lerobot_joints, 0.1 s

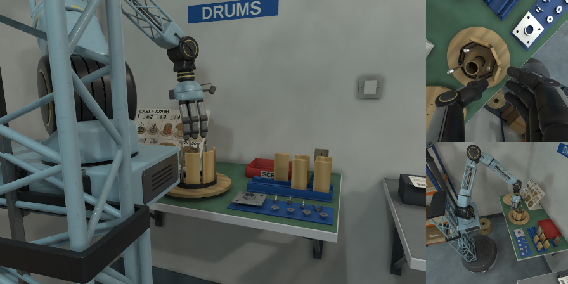R joints -55 38 -64 118 38 49 116, 611 24 1053, 0 -10 -99, -83 -55 6, 34, tips 0 -30 176, 30 27 178, 0 28 178, -30 28 178. Torso joints 565. Base. Camera -392 -372 1231, 93 30 -20, 30 -95 -1
{"j1.pos": -55.0, "j2.pos": 38.2, "j3.pos": -64.0, "j4.pos": 118.3, "j5.pos": 38.2, "j6.pos": 49.2, "j7.pos": 116.2, "grip.pos": 22, "thumb_x.pos": 0.0, "thumb_y.pos": -29.8, "thumb_z.pos": 175.7, "index_x.pos": 30.3, "index_y.pos": 27.4, "index_z.pos": 177.9, "middle_x.pos": 0.0, "middle_y.pos": 27.7, "middle_z.pos": 178.3, "ring_x.pos": -30.3, "ring_y.pos": 27.7, "ring_z.pos": 177.9, "t1.pos": 564.9, "forward.pos": 0.0, "left.pos": 0.0, "turn_left.pos": 0.0}

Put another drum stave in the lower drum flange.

{"j1.pos": -48.4, "j2.pos": 35.3, "j3.pos": -59.6, "j4.pos": 116.4, "j5.pos": 34.7, "j6.pos": 48.3, "j7.pos": 97.9, "grip.pos": 23, "thumb_x.pos": 0.0, "thumb_y.pos": -30.0, "thumb_z.pos": 175.6, "index_x.pos": 30.3, "index_y.pos": 27.9, "index_z.pos": 177.8, "middle_x.pos": 0.0, "middle_y.pos": 27.2, "middle_z.pos": 178.2, "ring_x.pos": -30.3, "ring_y.pos": 28.0, "ring_z.pos": 177.8, "t1.pos": 564.9, "forward.pos": -0.1, "left.pos": 0.0, "turn_left.pos": 0.0}
